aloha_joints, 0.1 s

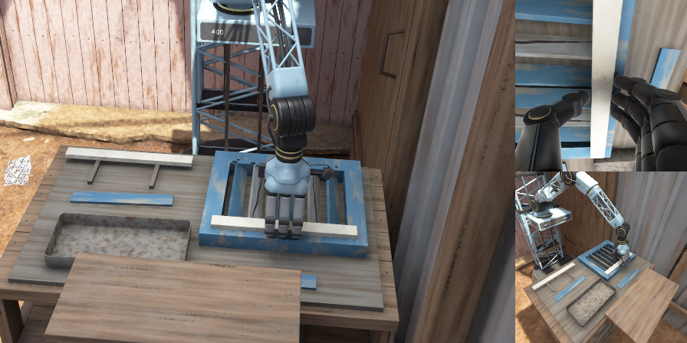R joints -6 53 8 80 -11 44 20, 852 154 818, 6 0 -100, 100 -2 6, 36, tips 0 -31 176, 30 29 178, 0 28 178, -30 29 178. Torso joints 473. Camera 2098 98 1866, -81 -1 -59, -4 100 4
[-0.107, 0.931, 0.146, 1.401, -0.191, 0.763, 0.348, 0.24, 0.000, -0.031, 0.176, 0.030, 0.029, 0.178, 0.000, 0.028, 0.178, -0.030, 0.029, 0.178, 0.473]

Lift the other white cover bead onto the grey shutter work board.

[-0.107, 0.931, 0.146, 1.400, -0.191, 0.763, 0.348, 0.17, 0.000, -0.025, 0.176, 0.030, 0.023, 0.178, 0.000, 0.022, 0.178, -0.030, 0.023, 0.178, 0.473]
